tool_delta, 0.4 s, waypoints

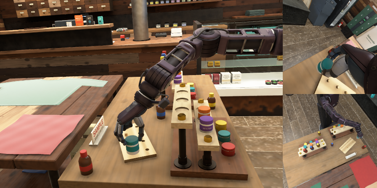R -59 366 611, -1 100 0, -98 -1 -22, 34, tips 13 12 105, 20 59 106, 5 59 106, -9 34 48, -18 35 43. Base. Camera 477, -2 34 94, 100 7 0

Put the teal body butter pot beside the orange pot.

R461468423500500476485t501520496i499490497m500490496r500501499l500500500 B500500500
